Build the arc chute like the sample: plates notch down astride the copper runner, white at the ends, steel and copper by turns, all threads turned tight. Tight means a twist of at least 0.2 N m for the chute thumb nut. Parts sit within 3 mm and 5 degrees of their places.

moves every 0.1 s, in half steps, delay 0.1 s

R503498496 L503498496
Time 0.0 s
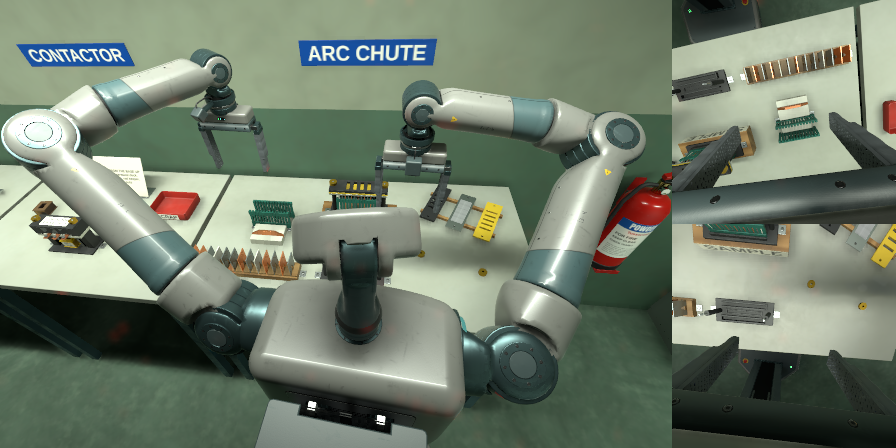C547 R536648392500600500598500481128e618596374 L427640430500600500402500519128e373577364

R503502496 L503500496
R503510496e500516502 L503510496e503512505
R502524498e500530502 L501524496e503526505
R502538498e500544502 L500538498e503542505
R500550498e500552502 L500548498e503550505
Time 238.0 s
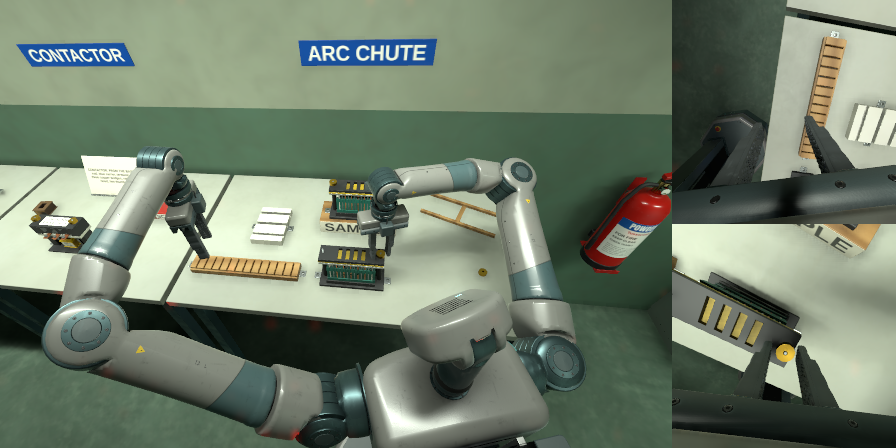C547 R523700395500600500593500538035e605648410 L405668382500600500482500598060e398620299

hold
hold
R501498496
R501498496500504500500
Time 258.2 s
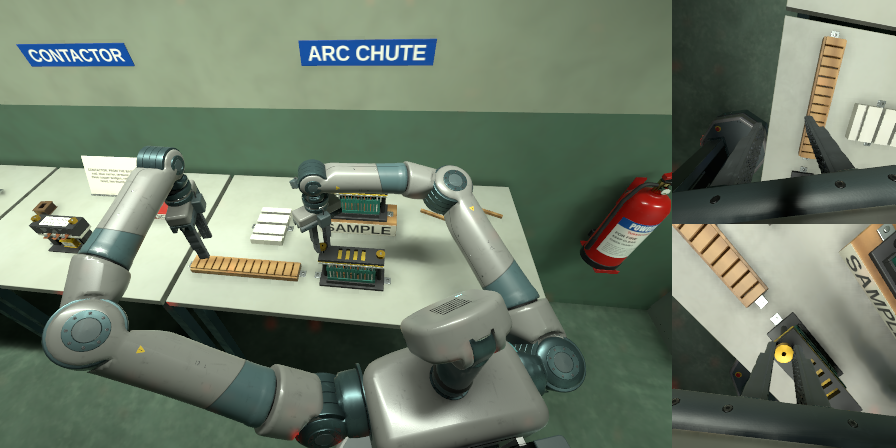C547 R479696401500600500583500556024e563643400 L405668382500600500482500598060e398620299

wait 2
R502500498
R502504500
R502506500
R502508500
R502510498
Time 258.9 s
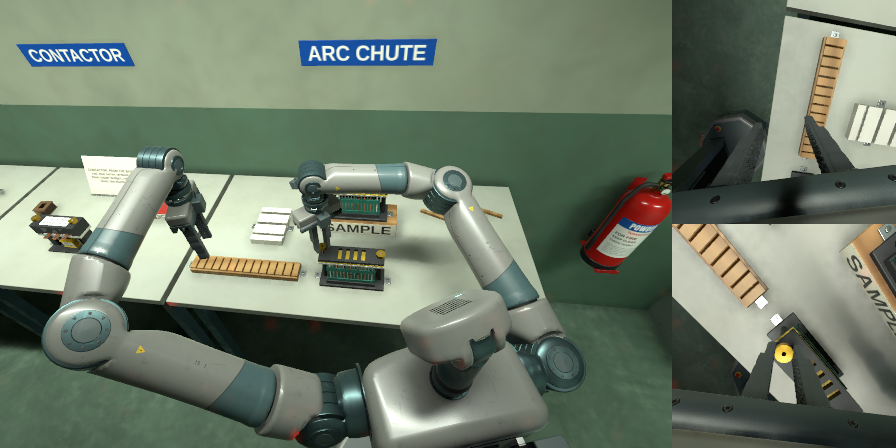C547 R479697401500600500583500556024e563643401 L405668382500600500482500598060e398620299

R502512498
R502512498
R502512498
hold
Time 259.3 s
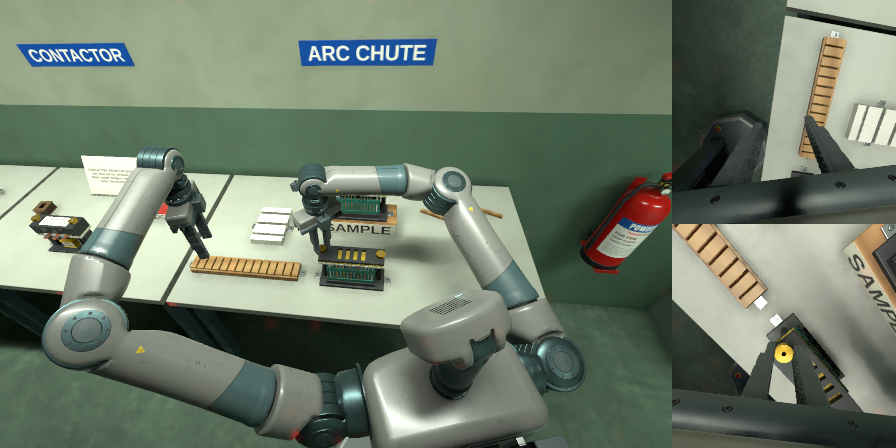C547 R479699401500600500583500556024e563645401 L405668382500600500482500598060e398620299

R503504496
R502498498
hold
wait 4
R502498498500544502500
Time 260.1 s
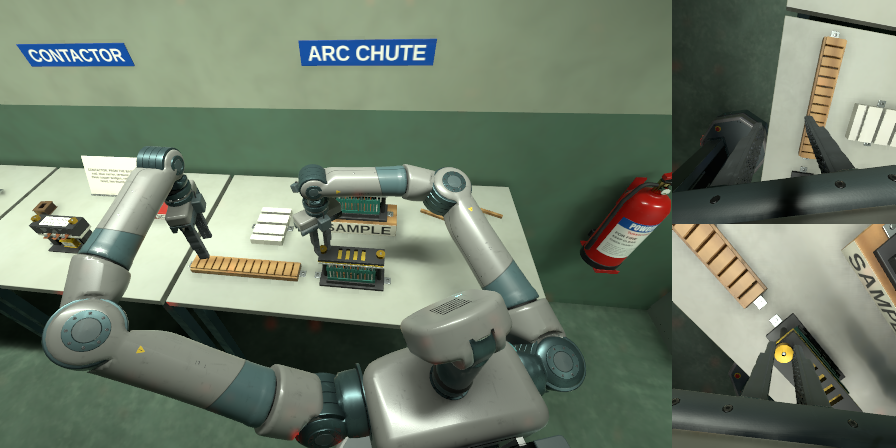C547 R479700401500600500583500556024e563645401 L405668382500600500482500598060e398620299

R502498498500590502500
R500498498500622500500
R500498498500628500500
R500498498500628500500e500468484
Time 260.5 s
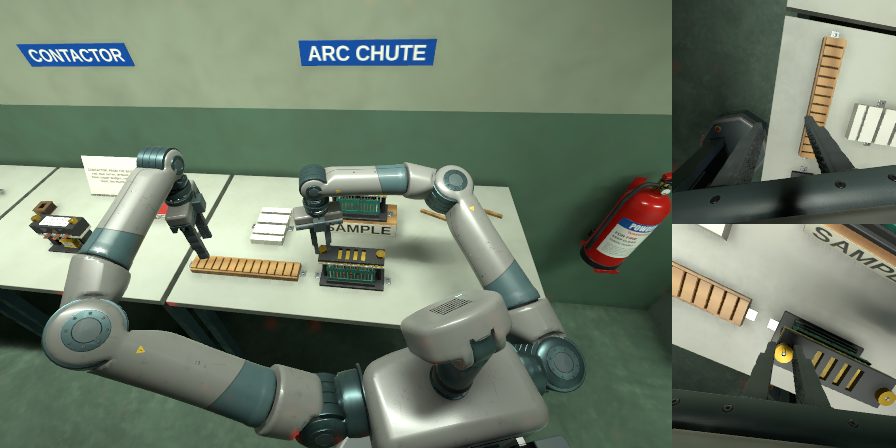C547 R479700401500600500600500497024e564642400 L405668382500600500482500598060e398620299

R500498498502630502500
R500498498502630500500
R500498498502630500500
R500498498500630500500
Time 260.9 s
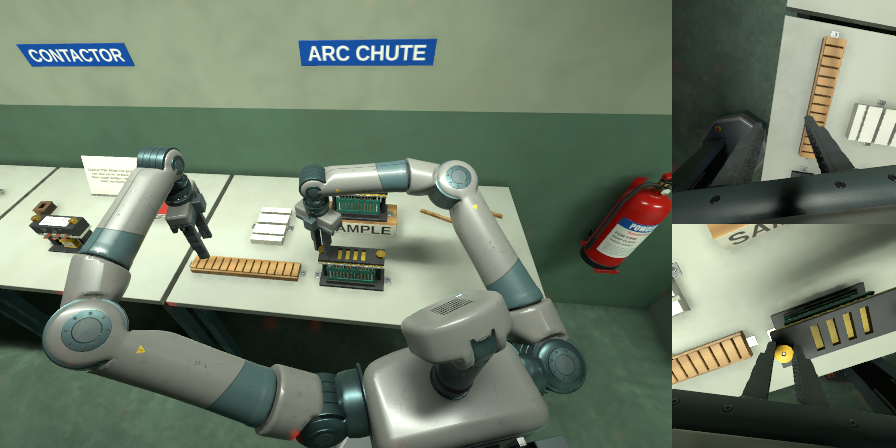C547 R479700401500600500568500426024e564635397 L405668382500600500482500598060e398620299

R500498498500630502500e495466479
R500498498500630502500
R500498498502630500500
R500498498502630500500
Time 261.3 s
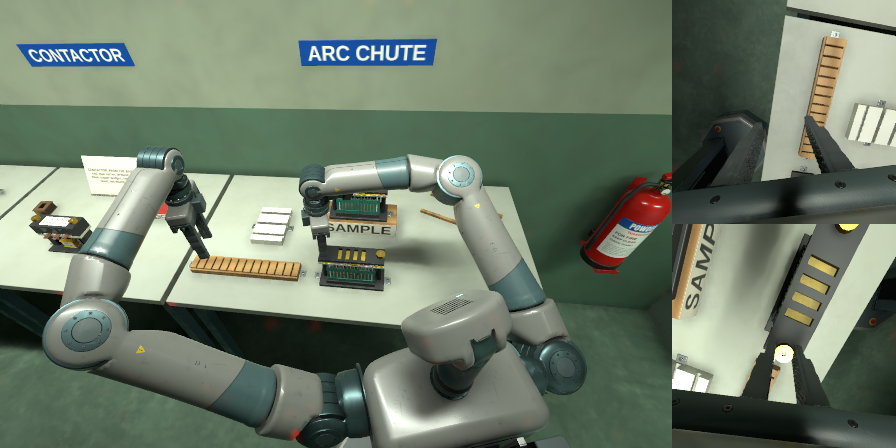C547 R479700401500600500494500400024e564629393 L405668382500600500482500598060e398620299

R500496498502630500500e488462468
R500496498500630500500
R500496498500630500500
R500496500502630500500e483462461
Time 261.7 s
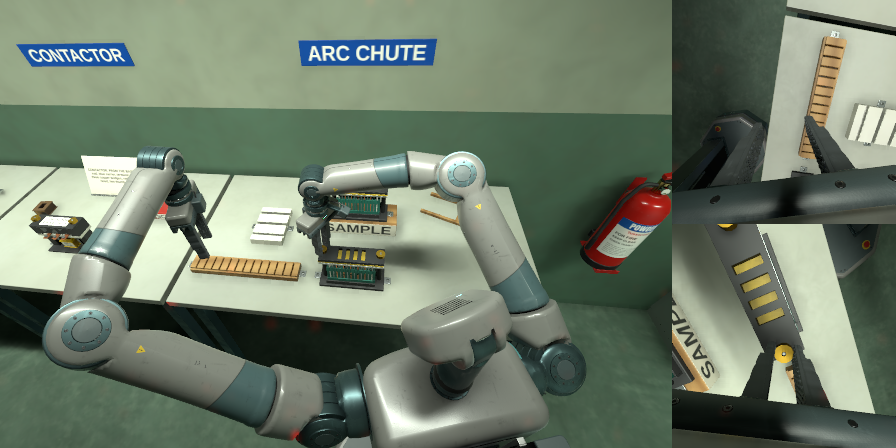C547 R479700401500600499424500435024e563622388 L405668382500600500482500598060e398620299

R500496500502630500500
R500496500502630500500
R500496500502630500500
R502496500502630500500e473466450
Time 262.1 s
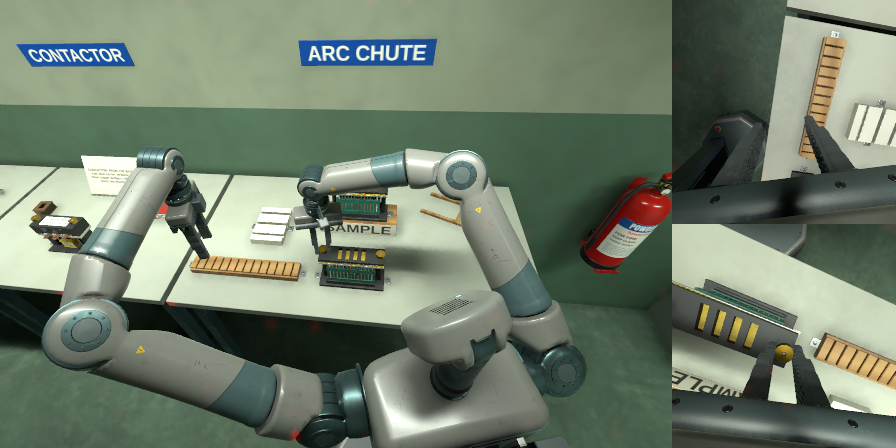C547 R479700401500600499400500509024e561615381 L405668382500600500482500598060e398620299

R502496500502630500500
R502496500500626500500
R502496500500620500500e475484466
R502496500500588500500e484494484
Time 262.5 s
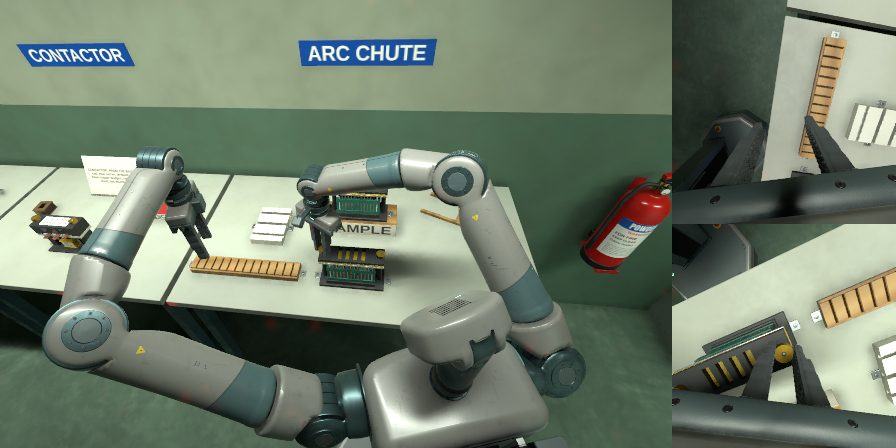C547 R479700401499600500435500576024e557610372 L405668382500600500482500598060e399620299

hold
hold
hold
hold
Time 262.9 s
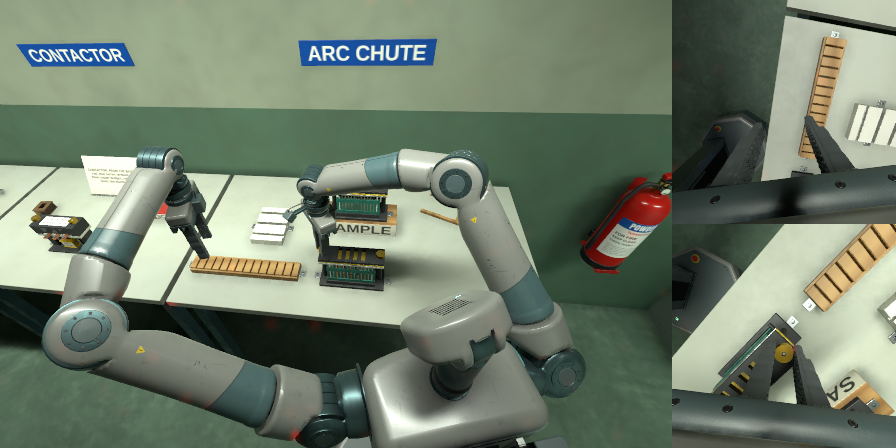C547 R479700401499600500453500588024e556609371 L405668382500600500482500598060e399620299

R502498498500500500500
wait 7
R502498498500500500511
hold
hold
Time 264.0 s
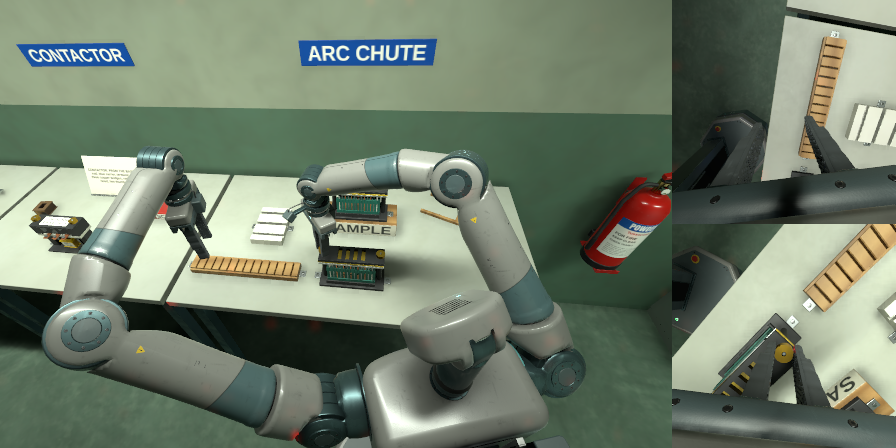C547 R479700401499600500453500588035e556609371 L405668382500600500482500598060e399620299

hold
R502498498500496500500
R502498498500460500500e511524534
R502496498502418500500
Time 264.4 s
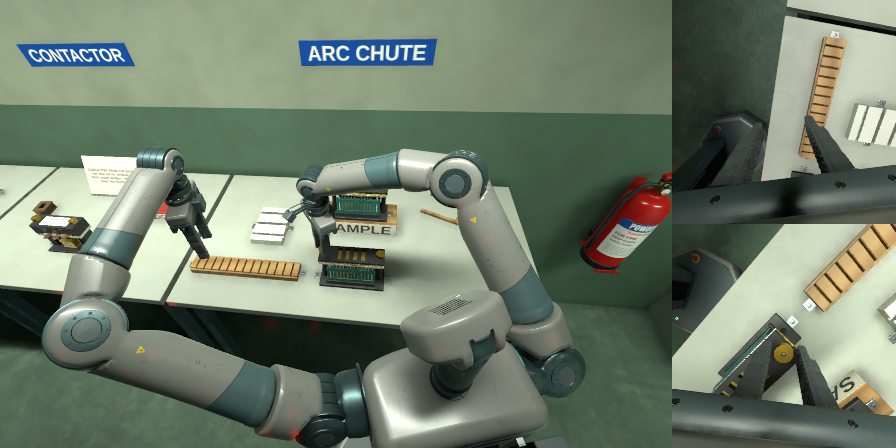C547 R479700401500600500447500585035e557610372 L405668382500600500482500598060e399620299

R504496499502388500500
R504496501502378500500
R502498498500376500500
R502498498500374500500
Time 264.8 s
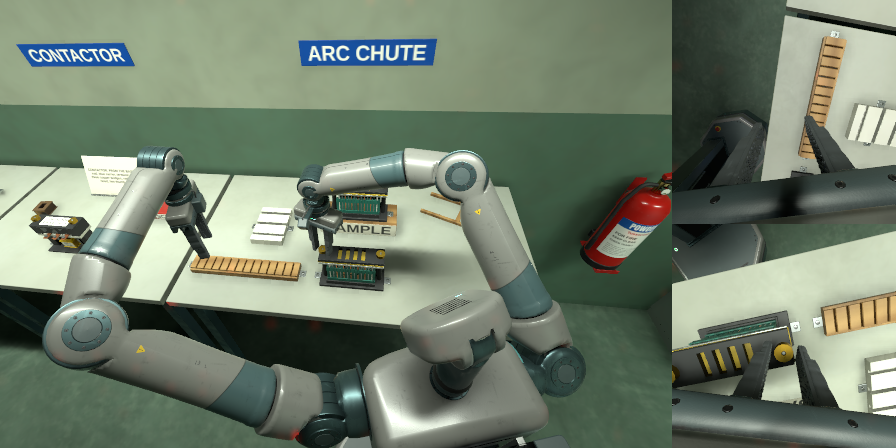C547 R479700401500600500404500529035e561616382 L405668382500600500482500598060e399620299

R502500498500374500500
R502498498500374500500
R502498498500374500500
R502498498500374500500
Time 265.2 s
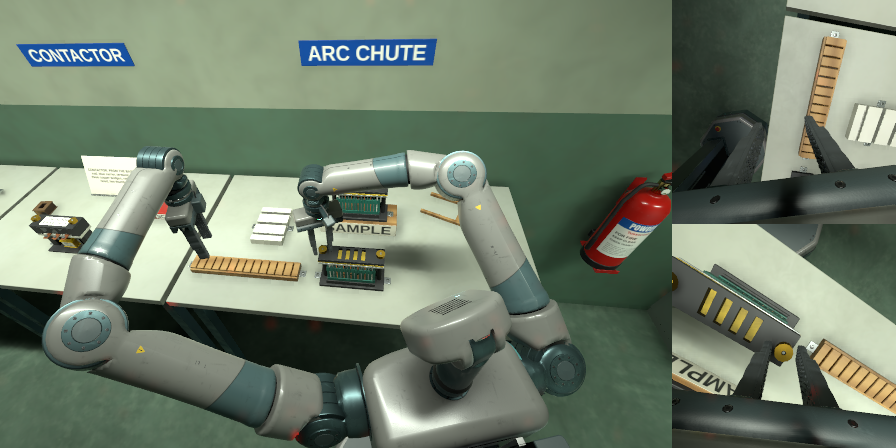C547 R479700401500600500411500454035e563624389 L405668382500600500482500598060e398620299

R502498498500374500500
R502500498500374500500
R502500498500374500500e499538524
R502498498500376500500
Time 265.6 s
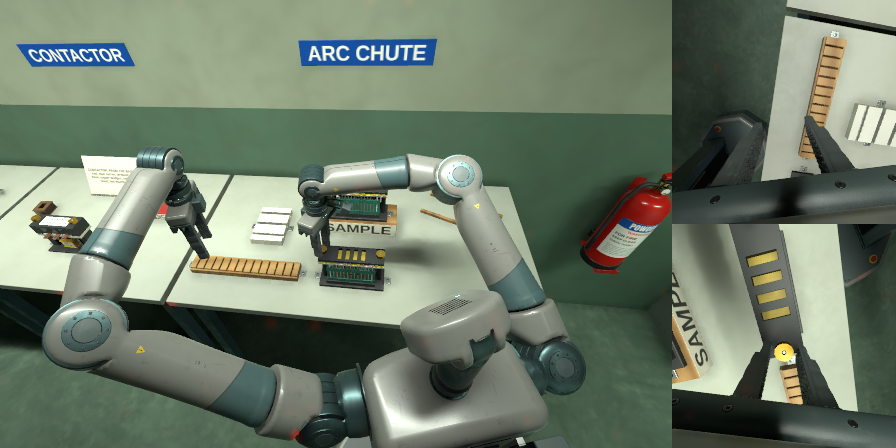C547 R479700401500600500469500405035e564631394 L405668382500600500482500598060e398620299

R503498496500376500500
R503498496500378500500e498530516
R504498499500378500500
R502498498500376500500e496526512
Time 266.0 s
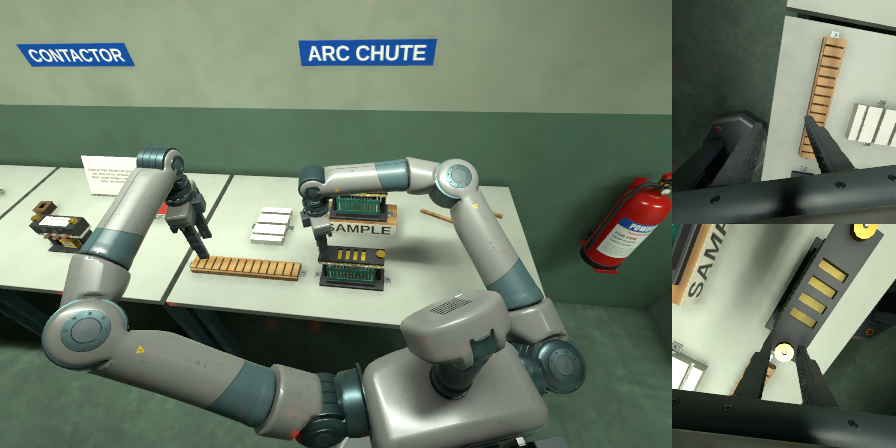C547 R479700401500600500543500410035e564636397 L405668382500600500482500598060e398620299

R502498498500376500500
R502498498500374500500
R502498498500374500500
R502500498500374500500
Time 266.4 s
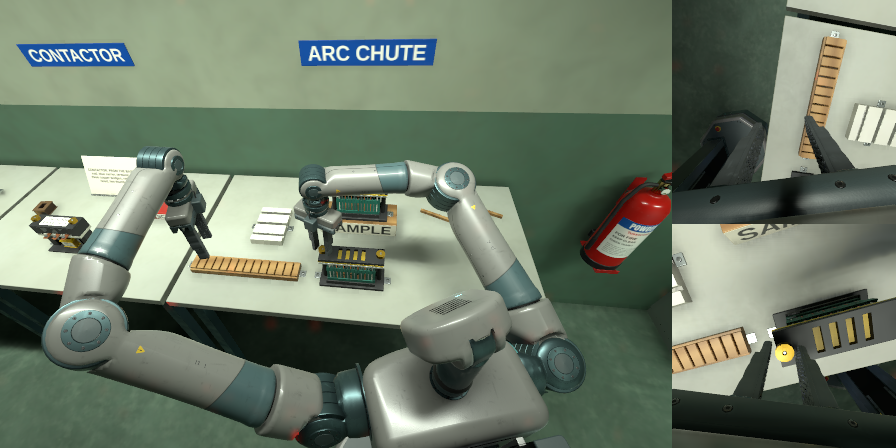C547 R479700401500600500594500466035e564641400 L405668382500600500482500598060e398620299

R502500498500374500500e493528509
R502498498500376500500
R503498496500404500500
R503498496500442500500
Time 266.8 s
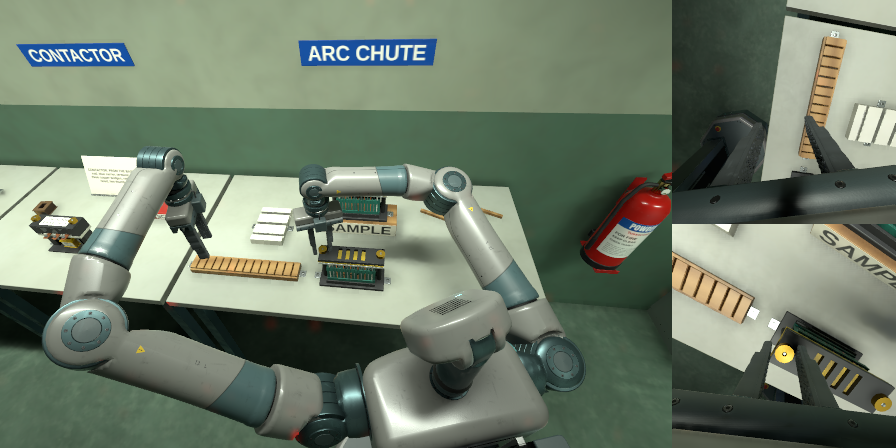C547 R479700401500600500593500537035e563646402 L405668382500600500482500598060e398620299

R504498499500474500500
hold
R502498498
R502498498502500500484
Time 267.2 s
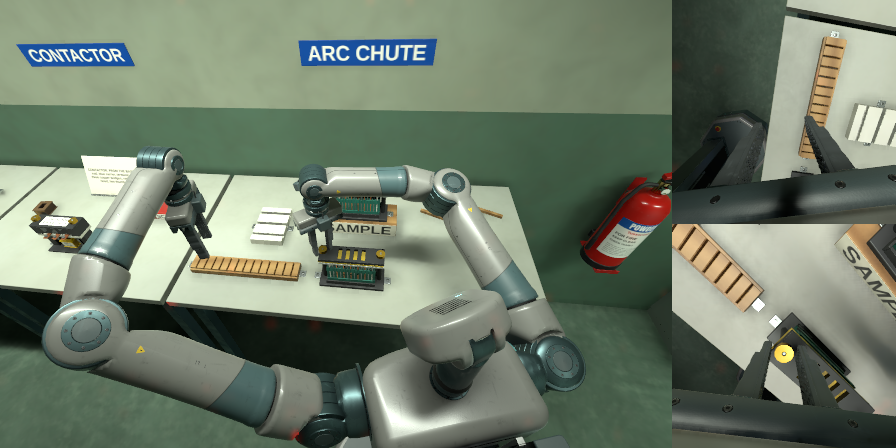C547 R479700401500600500588500548035e563646402 L405668382500600500482500598060e398620299

hold
hold
hold
R502498498500504500500
R502498498500536500494
